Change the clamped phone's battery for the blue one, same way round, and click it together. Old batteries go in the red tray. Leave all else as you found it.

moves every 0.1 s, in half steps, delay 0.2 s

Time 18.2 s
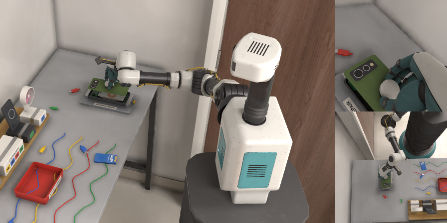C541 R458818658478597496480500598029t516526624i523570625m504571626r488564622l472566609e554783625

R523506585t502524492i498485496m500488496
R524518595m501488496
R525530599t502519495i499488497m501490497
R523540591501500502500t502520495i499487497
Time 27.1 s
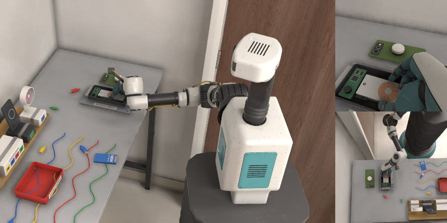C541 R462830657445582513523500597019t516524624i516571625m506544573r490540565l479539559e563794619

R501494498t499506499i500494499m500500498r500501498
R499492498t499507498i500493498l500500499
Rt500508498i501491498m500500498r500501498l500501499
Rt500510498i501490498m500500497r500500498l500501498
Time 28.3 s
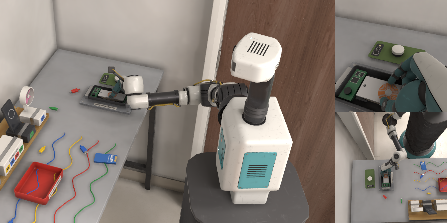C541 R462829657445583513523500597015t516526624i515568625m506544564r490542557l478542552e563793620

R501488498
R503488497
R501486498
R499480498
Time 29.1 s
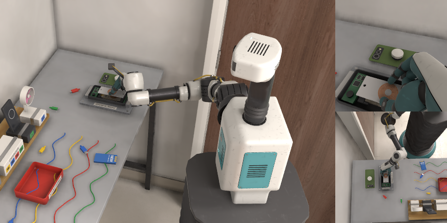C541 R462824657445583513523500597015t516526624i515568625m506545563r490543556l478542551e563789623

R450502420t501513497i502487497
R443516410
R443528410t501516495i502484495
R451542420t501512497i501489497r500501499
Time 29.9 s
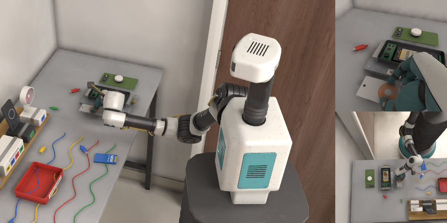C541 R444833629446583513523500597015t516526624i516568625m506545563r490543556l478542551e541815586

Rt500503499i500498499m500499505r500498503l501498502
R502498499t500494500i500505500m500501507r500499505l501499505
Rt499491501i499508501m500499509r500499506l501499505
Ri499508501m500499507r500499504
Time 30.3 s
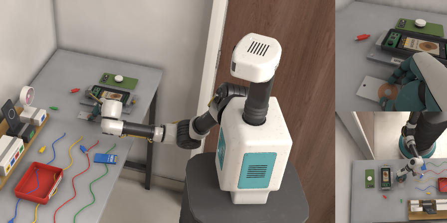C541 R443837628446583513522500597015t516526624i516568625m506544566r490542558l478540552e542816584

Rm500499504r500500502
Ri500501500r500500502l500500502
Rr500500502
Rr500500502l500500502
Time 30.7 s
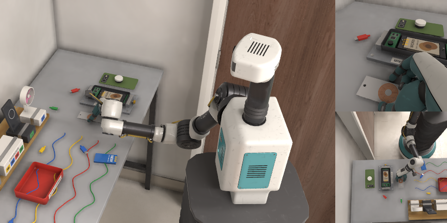C541 R443837628445583513522500597028t515517625i515576626m506543574r490541564l478540557e542816585

hold
Rr500499501
Rr500499501l501499501
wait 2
R502476501t500501500i500499500
R506456507
R518442528
R532442551
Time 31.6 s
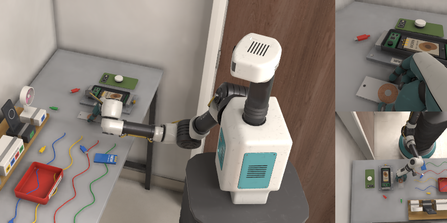C541 R444835629445583513522500597027t515517625i515576626m506543574r490540566l479539560e541815586

R544452571
R550464580
R552478583
R548488578
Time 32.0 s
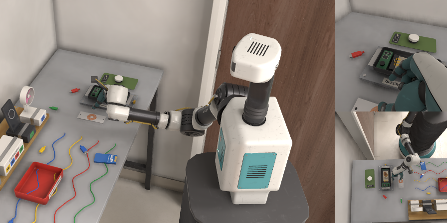C541 R451825641445583513522500597027t515518625i515576626m506543574r490540566l479539560e550806605

R537504560
R523518539
R511528518
R503528503
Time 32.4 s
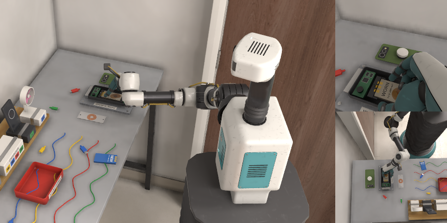C541 R459824656445583512522500597027t515518625i515576626m506543574r490540566l479539560e561793620

R501526498
R499522498
R501512498
hold
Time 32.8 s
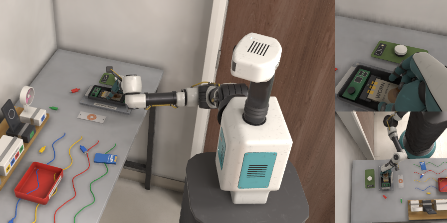C541 R460831657445583513522500597026t515519625i515576626m506543574r490540566l479539560e561796617

hold
Rt499498499
Rt499497499
Ri500499499
R499498498t498496500
Rt499504500i500494499
Rt500512499i501488499m500500497r500500497l500500498
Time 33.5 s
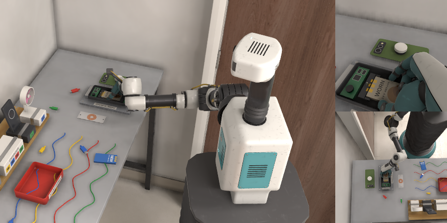C541 R460832657445583513522500597024t516520624i515575625m506543574r490540566l479539560e561797617

Rt501520496i502481496
Rt501525493i503475493m500500497r500500497l501500497
Ri503474492m500500497r500500497
R501502498i502478494m500500497l501501497
R501498498t501520494i503477493m500500497r500500497
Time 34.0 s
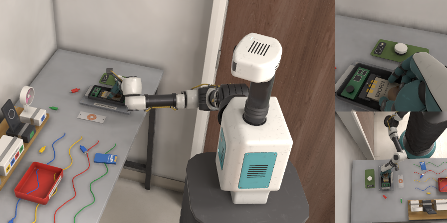C541 R460831657445583513522500597014t517527623i516569624m506543571r490540563l479539557e561797617

R501496498t501521493i503476492m500500497l500500498
R501490498t501523493i503476492m500500497r500501497l500500498
R501482496t501524492i503475491m500500497
R501472496t501522493i503477493r500501498l500501498
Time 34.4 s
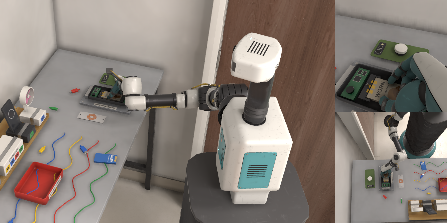C541 R460831657445583513522500597014t517527624i515569625m506543567r490540560l479539554e561796618

R501464496t502523492i505476492m500501498r500501498
R501462498t502525491i505474491l500501499
R503470497t501517495i502481494r499501499l500501499
R497466490501496504500t501509498i499490497m500501499r499501499
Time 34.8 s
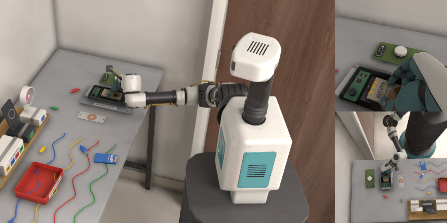C541 R460826657445583513522500597014t516527624i517568625m506544564r490541557l478540552e561792620

R490456470502488508500t501512497i500487496r500501499l500501499
R478452440502476516500t501515495i502484495
R467458407502462522500t502518494i503482494r500501500
R457468387500452525500t502521493i503479493
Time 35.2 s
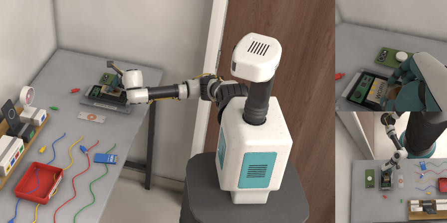C541 R458819653441580510517500599016t515526624i515568625m506545563r490542556l478542551e564784626

R454476382498450523500t502524492i503476492
R451482381496448522500t503526491i503475490
R449486381496448518500i504475491
R447488382495450514500
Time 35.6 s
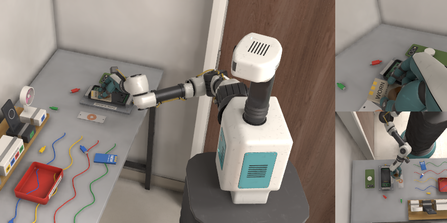C541 R449813630429569488483500599016t515526624i515567625m506545563r490543556l478542551e567789623

R447490380497450511500
R447490382498450507500
R448492385499450502500
R447494388500450500500
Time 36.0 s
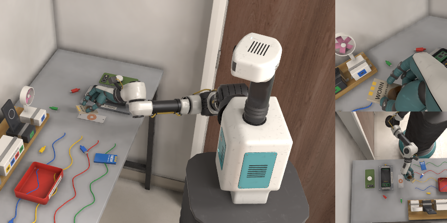C541 R439811604432562461450500586015t515526624i517567625m506545563r490543556l478542551e559806608

R446496386503452497500
R447496382505450495500
R446496376509448494500
R446498376514448492500
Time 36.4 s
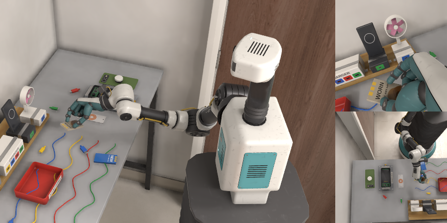C541 R428810580450563440423500564015t514526624i517567625m506545563r490543556l478542551e543814590

R446500376519450493500
R446504378521450492500
R448508377525450493500
R456514390526456497500
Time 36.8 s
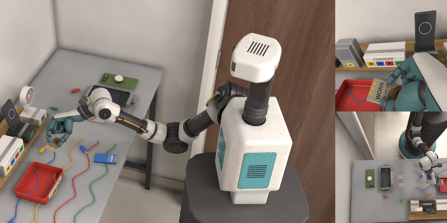C541 R417811554478572434405500531015t514526624i517567625m506545563r490543556l478542551e521810567

R468522413522466498500
R482520449515480500500
R494508479
Rt503522493i501479492
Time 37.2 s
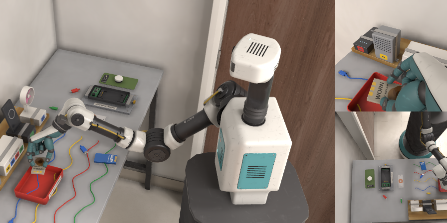C541 R409816533499582443400500502015t514526624i517567625m506545563r490543556l478542551e509801552

R504496501500500500500t502514496i500487496
R502496499t502509498i500491498
hold
R501500498
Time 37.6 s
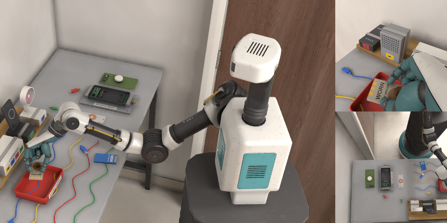C541 R408817532500583444400500500015t515526624i516567625m506545563r490543556l478542551e509801552

R504516499i501491497
R504534499
R504544501500498500500
R502546499
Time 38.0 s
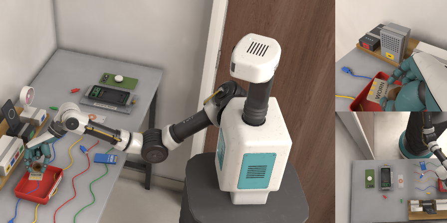C541 R408820532500583444400500500016t515525624i516567625m506545563r490543556l478542551e510802552

R502550499
R504550499
R504540499
R501526498
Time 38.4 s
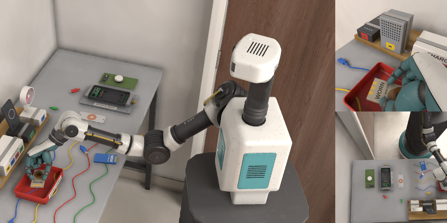C541 R408831532501583444400500499016t515525624i516567625m506545563r490543556l478542551e512804553

R501510498t500506499i500495499m500499503r500499502l500499501
Rt500498500i499503500m500498507r500499504l501498505
Rt500493501i499508501m500499506r500497507l501498508
Rt499492501i499508501m500499508r500498507
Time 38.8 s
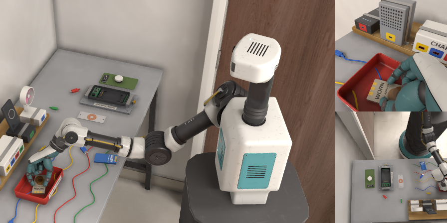C541 R408836532500583444400500499016t515525624i516567625m506544564r490542557l478541551e512804553

Rt499492500m500500506r500499505l500499504
Rt499495500
Rt500499500r500500502
Rt500501500r500500501
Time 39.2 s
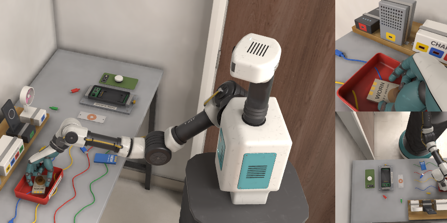C541 R409836532501583444400500499027t515517625i515575626m506543574r490540565l478539559e512804552

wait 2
R502480499
R504462499t500499500i500501500
R512446505496496501500
R524444512492490500500
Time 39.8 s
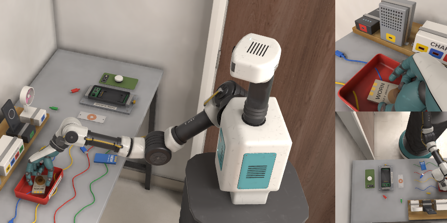C541 R409832532500583444400500499027t515517625i515576626m506543574r490540566l478539559e512804553

R544456525485480498500
R563474535479472497500
R574486542476468496500
R578488543476466496500
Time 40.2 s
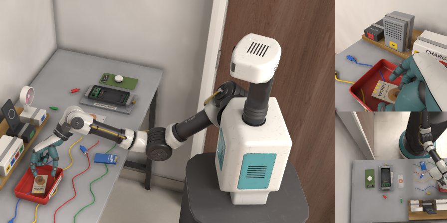C541 R417824537508577437401500487028t515517624i515577626m506543574r490540566l478539559e515806563

R580492543480464495500
R584494544482462495500
R587496545486460493500
R592498548490460492500
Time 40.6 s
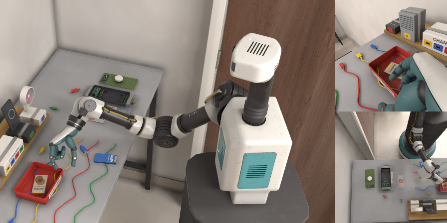C541 R434822546528567431407500463028t515517624i515577626m506543574r490540566l478539559e521806580

R594500549492460494500
R598500550495460497500
R598500550500460500500
R598500550502460501500
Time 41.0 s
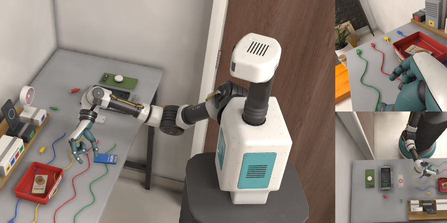C541 R457823558551562440424500435028t515517625i515577626m506543574r490540566l478539559e528804593

R588500543503468503500
R573500534503476503500
R543500520502486501500
hold
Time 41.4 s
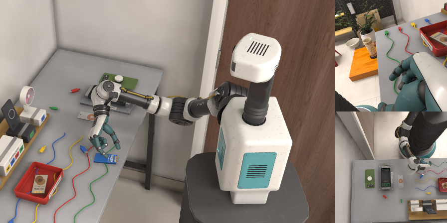C541 R473823566560565453438500422028t515517624i515577626m506543574r490540566l478539559e537802604

hold
R501496498
hold
hold
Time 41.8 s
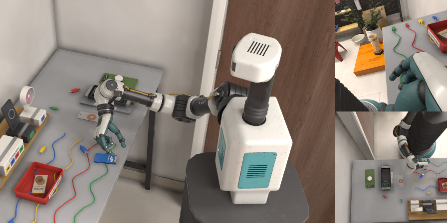C541 R475823567561565454440500420028t515517624i515577626m506543574r490540566l478539559e537801604

hold
hold
R502498499
hold
hold
R501498498
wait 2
B503500503
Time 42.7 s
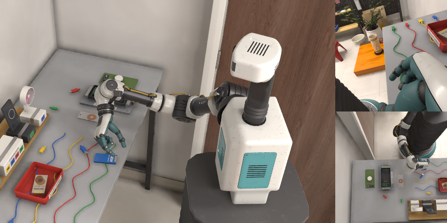C541 R475824567561565454440500420028t515517624i515577626m506543574r490540566l478539559e538801604

B511498513
B522497525
B532496536
B538495543
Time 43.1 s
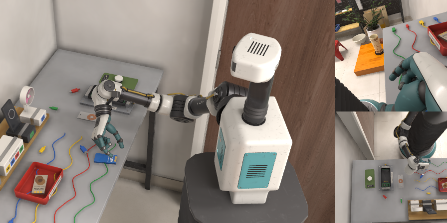C541 R469823564562565456443500418028t515517624i515577626m506543574r490540566l478539559e529801603

B539494546
B537495543
B531496536
B521497525
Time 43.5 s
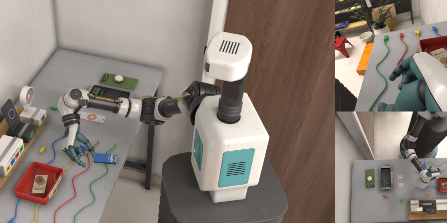C541 R444824549568564465454500411028t515517624i515577626m506543574r490540566l478539559e500801596

B510499512
hold
hold
hold
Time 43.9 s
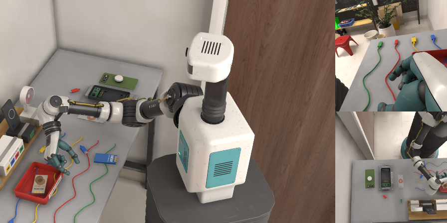C541 R437824543570565469459501409028t515517624i515577626m506543574r490540566l478539559e491801594

hold
hold
hold
hold
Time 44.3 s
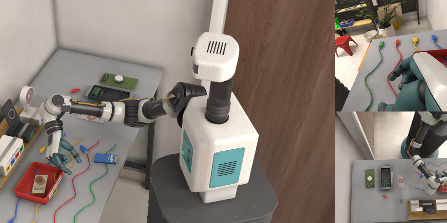C541 R437824543570565468458500409028t515517624i515577626m506543574r490540566l478539559e490801593

hold
R527498517501494504500
R552502538502486508500
R568504552503476512500
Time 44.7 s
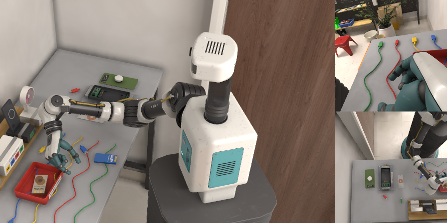C541 R439824545569565470460500408028t515517624i515577626m506543574r490540566l478539559e492801595

R575504556504468514500
R575504554504466515500
R569510550504466515500
R557520541504472514500
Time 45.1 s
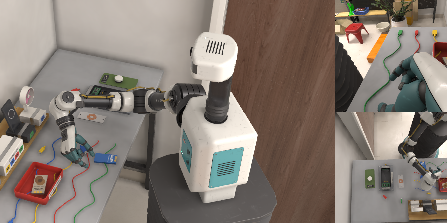C541 R453826557567573486479500402028t515517624i515577626m506543574r490540566l478539559e500794608

R541528530501478510500
R523518517499488504500
hold
R501498498
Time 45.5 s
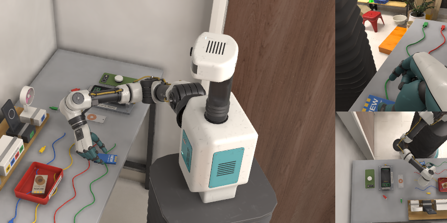C541 R462831564563578497495500400028t515517624i515577626m506543574r490540566l478539559e506789615

hold
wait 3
R499498498
hold
hold
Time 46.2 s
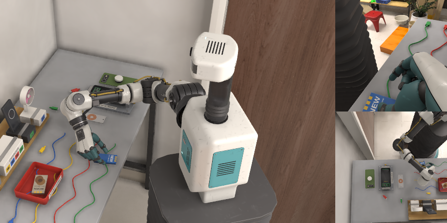C541 R462831564563578497496500400028t515517624i515577626m506543574r490540566l478539559e506789614

hold
R501498510
R501498520
R502504524500502500500
R502510524
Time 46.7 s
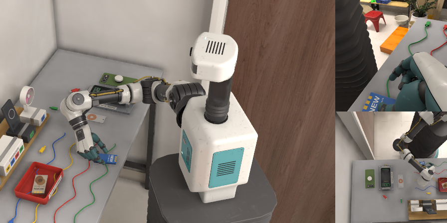C541 R462831566563578497496500400028t515517624i515577626m506543574r490540566l478539559e506788615

R502514514
R503516505
R502518499
R501520498
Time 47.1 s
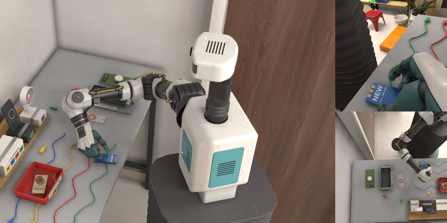C541 R462834570563578496495499400028t515517624i515577626m506543574r490540566l478539559e507787616

hold
R501502498t500505500i500494500
hold
Rt500505500i500494500
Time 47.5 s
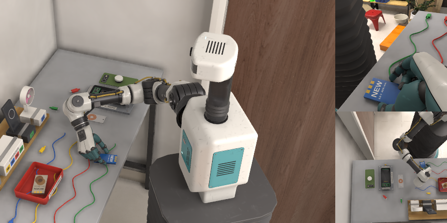C541 R463837570563578496495499400028t515517625i515576626m506543574r490540566l478539559e507790614

Rt500505499i500494499
Rt501513497i502486496m500500497r500501498l501501498
Rt502522495i503478494r500500497
Rt501518496i502483496m500500497r500500497l501501497
R502498499t500515496i502485496m500500497r500500497
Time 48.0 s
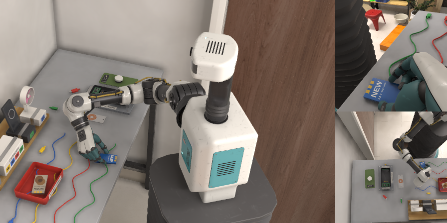C541 R463837570563578496495499400017t516523624i516568624m506543573r490541565l479539558e507790614

R502496499t500516496i502484496m500500497r500500497l500500498
R502492499t500517496i502483495m500500497r500500497l500500498
R501488498t500512497i501488496m500500497r500500497l500500498
R499478498t500506499i500494498m500500497l500501498
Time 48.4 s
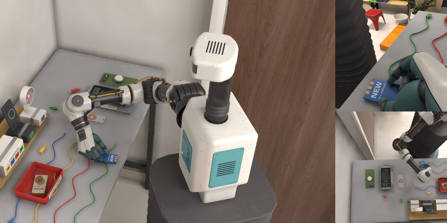C541 R463837570563578496495500400015t516525624i516567625m507543568r490540561l479540555e507789615

R496466499500504500500m500500497r500501497l500501498
R474450503501518498500m500500497l500501498
R453442509500536494500m500501498l500501498
R428446515497552490500t501509498i501492498r499501499
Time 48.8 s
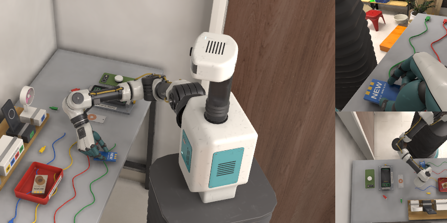C541 R462832570563578495492500400016t515524624i516566625m507543565r490541558l478541553e506783618

R413458517495562489500t501512497i502489497m500501499
R407472517493566489500t501514496i502487496r500501499
R408480519493568489500t501516496i502485496r500501499
R408486519493568489500t502518495i502483495
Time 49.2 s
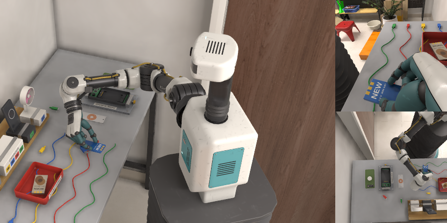C541 R445822573561573469455500411016t515525624i516566625m507545563r490542556l478542551e502776620

R410490518492564492500t502519494i502482494
R421494513492552494500r500501500
R439498510495538495500
R466498503498520499500
